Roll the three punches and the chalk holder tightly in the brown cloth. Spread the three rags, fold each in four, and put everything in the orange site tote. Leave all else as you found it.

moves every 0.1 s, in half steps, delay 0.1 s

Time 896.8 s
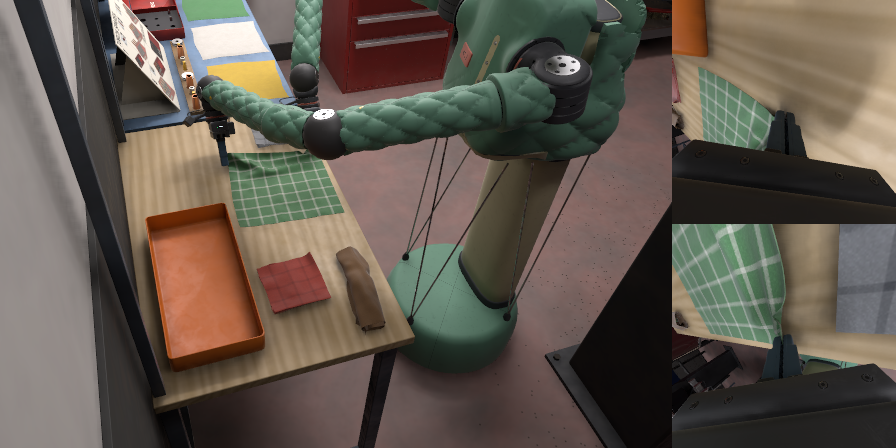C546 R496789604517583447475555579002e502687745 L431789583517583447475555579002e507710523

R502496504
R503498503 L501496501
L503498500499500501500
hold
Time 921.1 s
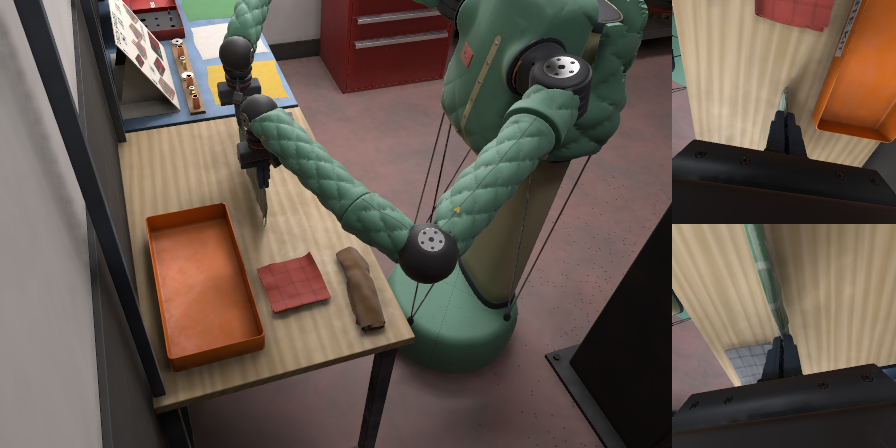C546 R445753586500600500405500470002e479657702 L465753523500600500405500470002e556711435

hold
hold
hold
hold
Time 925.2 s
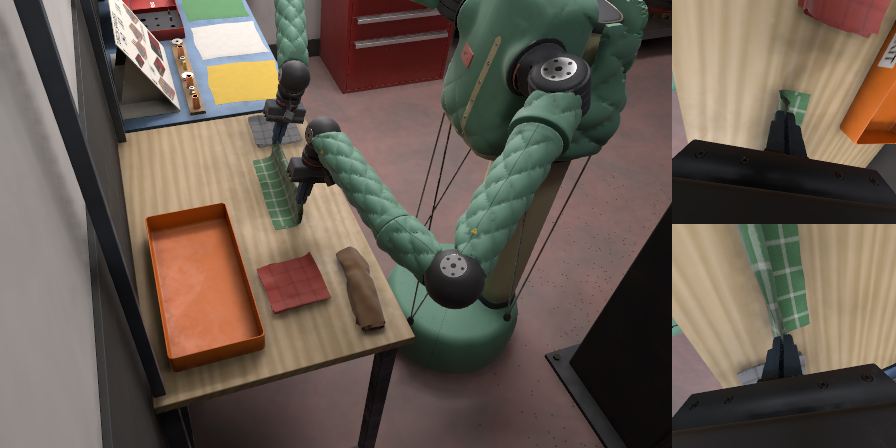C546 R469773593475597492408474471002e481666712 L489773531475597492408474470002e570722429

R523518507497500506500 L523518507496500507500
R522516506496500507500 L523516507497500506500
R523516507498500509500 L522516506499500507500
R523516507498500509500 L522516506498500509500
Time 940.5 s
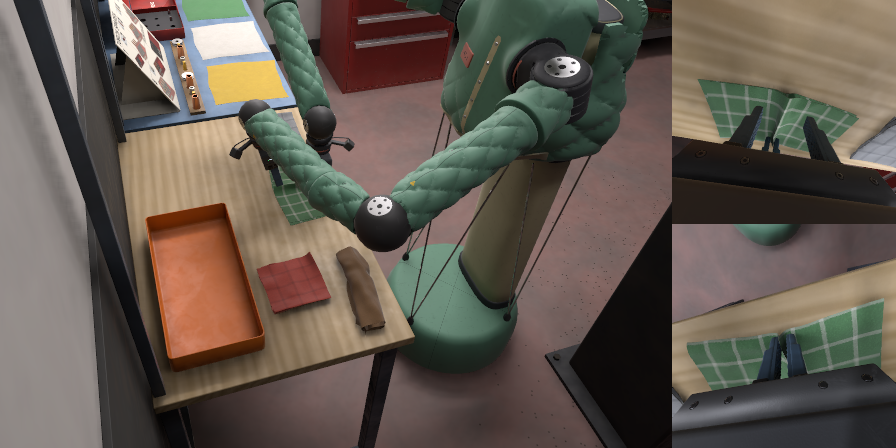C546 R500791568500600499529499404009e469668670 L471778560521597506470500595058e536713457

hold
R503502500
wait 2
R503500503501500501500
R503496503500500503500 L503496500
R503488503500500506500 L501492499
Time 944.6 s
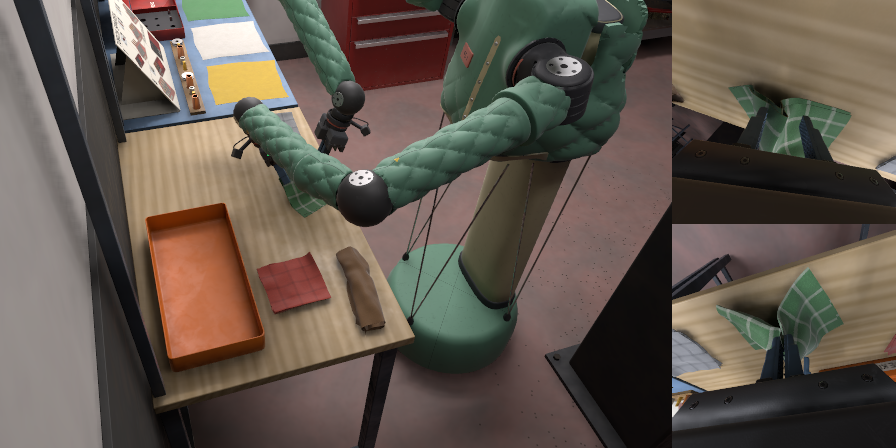C546 R500771569467594490529500404004e471655671 L477780561542590488479523595046e527706467

L503500500
hold
hold
hold
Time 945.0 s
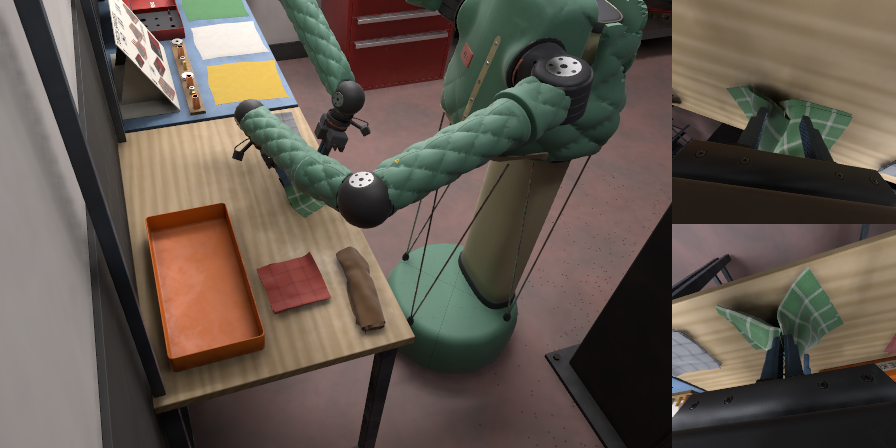C546 R500771569467594490529500404004e472655671 L478781561542590488479523595046e527707467

L503496500500500500460
L503498500500500500460
L501498499500500500460
L501498499500500500473
L503496500
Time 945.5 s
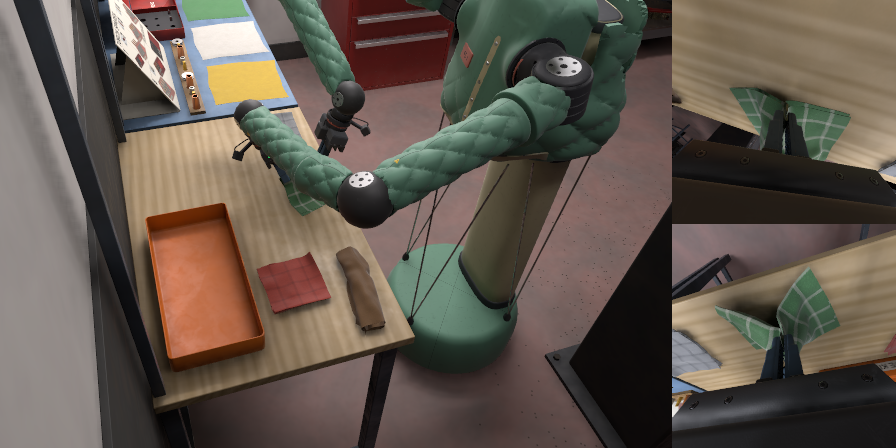C546 R500771569467594490529500404004e471655671 L477781561542590488479523595005e527707467

hold
hold
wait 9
R503496500 L501494499500500503500
R503492500501500499500 L501488499502500504500
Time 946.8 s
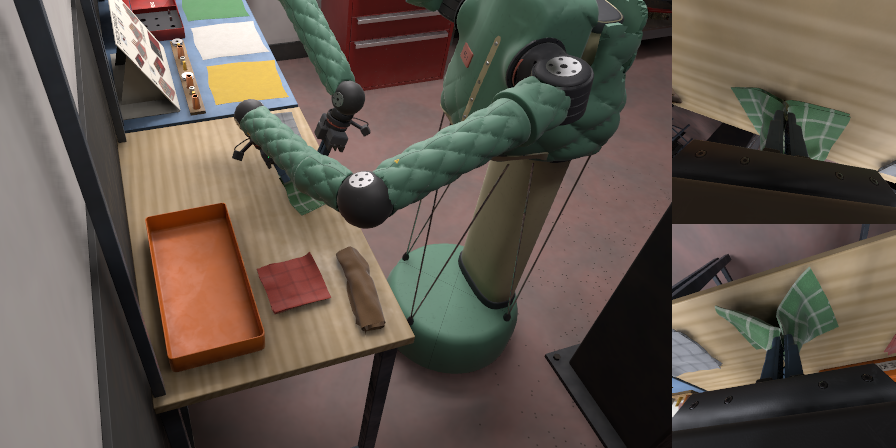C546 R500771569467594490529500404004e471655671 L478781561542590488479523595004e527707467

R503488500500500497500 L499480499503500505500
R501484499501500496500 L497476500503498505500
R501482501501500496500 L494472500503498508500
R500480503503498494500e504486514 L494470500505498510500
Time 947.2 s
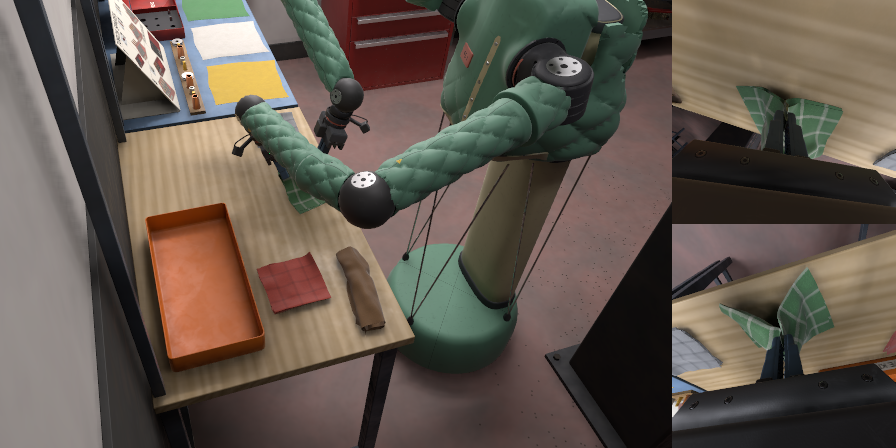C546 R500769569469595491529500404004e472653672 L477778561539592490477520595004e528705465

R500480506503498494500e505484515 L495468503505498510500
R499480504503500494500e505488512 L496470504505498510500
R500480506503500494500e504492517 L496470504505498510500
R500478506501500496500e504492517 L496470504505498510500
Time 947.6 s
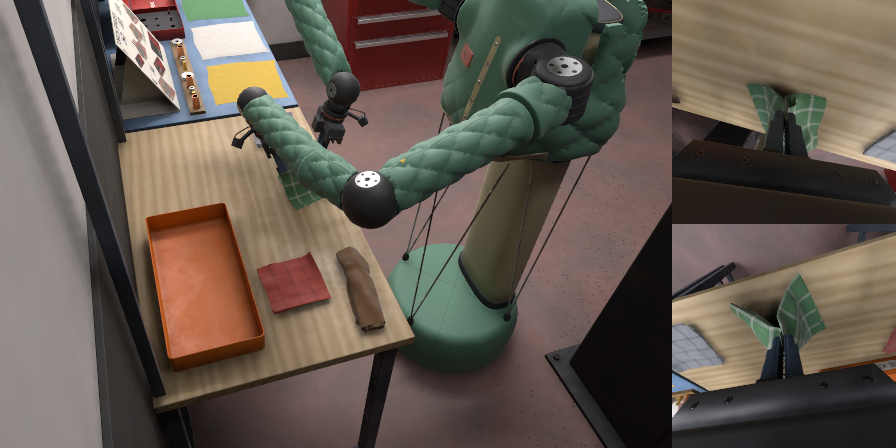C546 R499765570473596492530500404004e473650675 L475772562532594494475515596004e529703463

R499480507501500496500e504492517 L496470504505498510500
R499480507503500494500 L496470504505498510500
R499480507503498494500 L495470506505498510500
R499480507503500494500 L495472509503500508500
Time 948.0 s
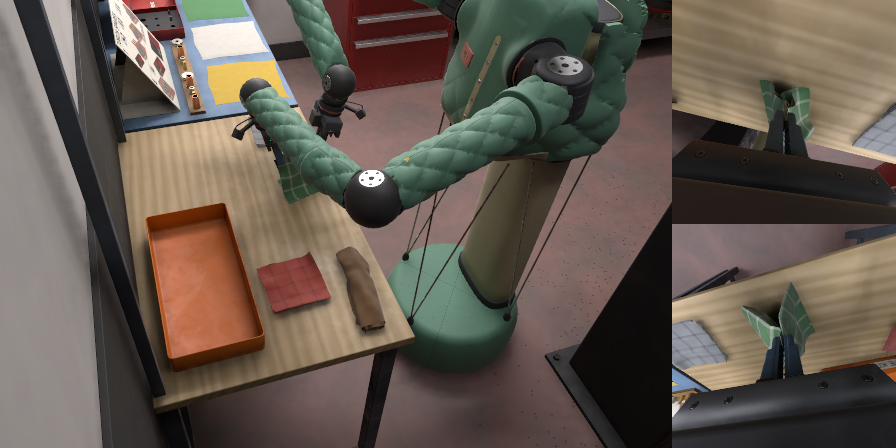C546 R498761571477597493530500405004e475646678 L474766563526597497472510596004e530700460

R498480509501500493500 L495472509503500508500
R496480510501500493500 L495470512503498508500
R496480513503500494500 L495470512503498508500
R498480514503500494500 L495472514503500508500
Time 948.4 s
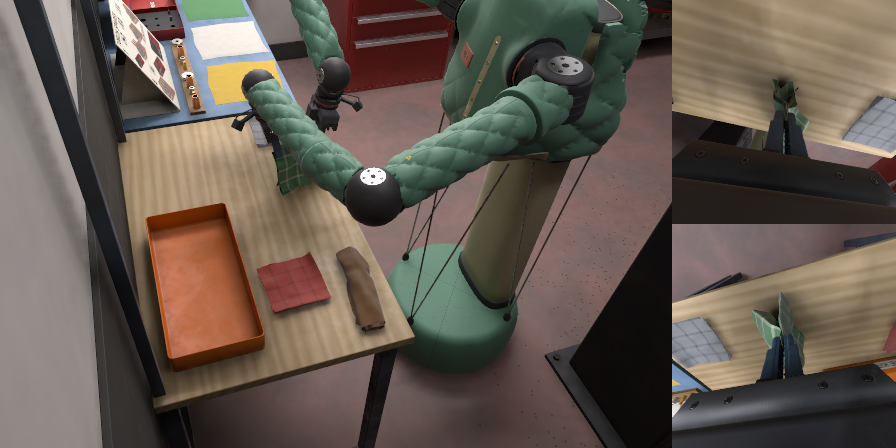C546 R497758574482598494531499405004e476645683 L472761565520598500471506595004e530698460

R498480514503500494500 L495472514503500508500
R496482513503500494500 L494472516503498508500e493490507
R496482513503500494500 L494474516503498508500
R496484513503502494500e505498515 L495478514505500507500
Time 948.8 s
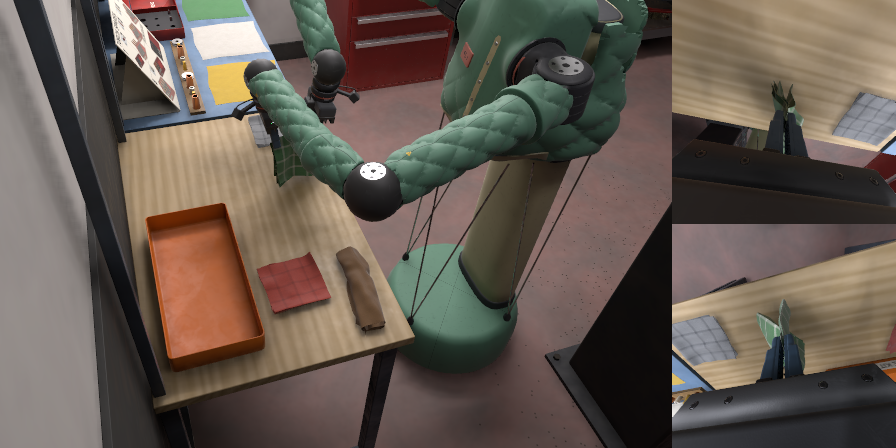C546 R496754577486599495531500405004e478643688 L470756568514599502470503595004e529695460

R498486511501500496500e505498510 L496482510503500505500
R500490506503500497500 L499486507
R501494501501500499500
L503496500501500501500
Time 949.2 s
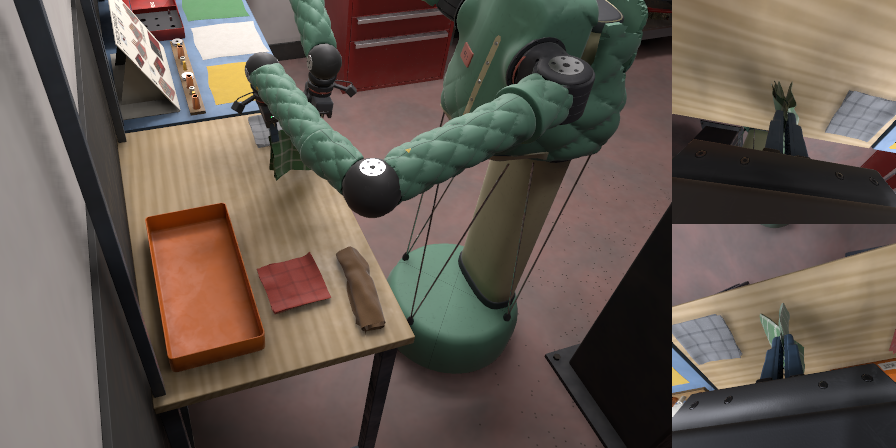C546 R495752579489599497530500405004e480641691 L469753571511599503470500595004e529693461

hold
hold
hold
hold
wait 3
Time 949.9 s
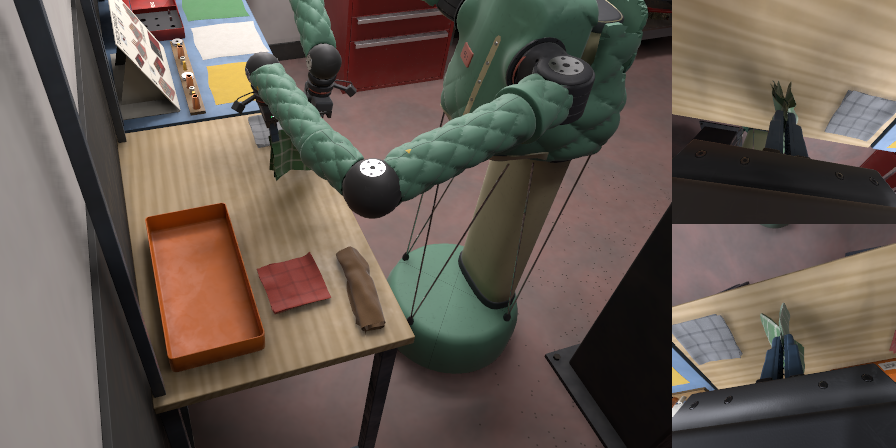C546 R495752579489599496530500405004e480641691 L469753571511599504470500595004e529693461

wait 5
L501498499499500501500
R504498498500500497500
R506498500503500494500 L501498499497500506500
R506498500502500491500 L501498499498500509500
R506498500504500490500 L501498499498498511500
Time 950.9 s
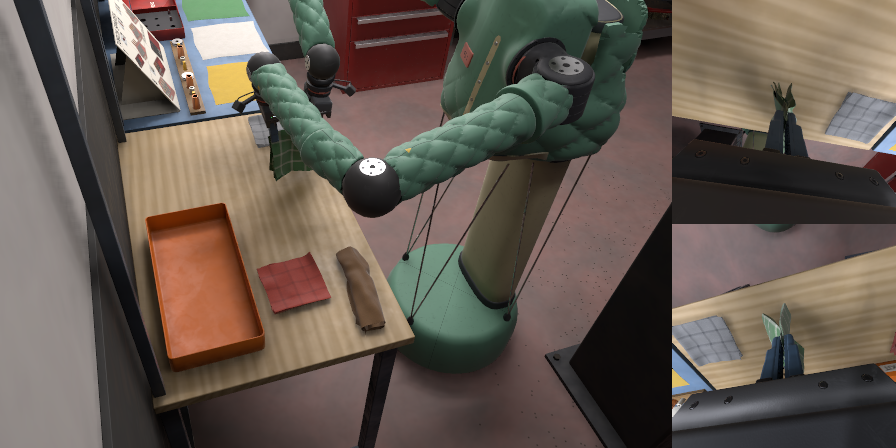C546 R495752579492600497531500405004e479642691 L469753571508600502470501595004e529693461

R506498500504500490500 L500496497499498510500
R506498500503500494500 L501496499499500507500
L501498499499500504500
R504498498501500499500
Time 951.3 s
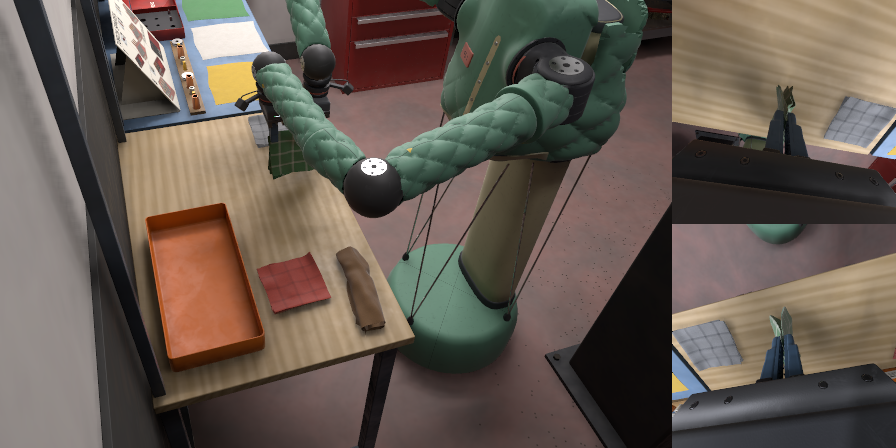C546 R496752579498600499531500405004e479643692 L469753570502600501470500595004e529692460

hold
hold
hold
hold
hold
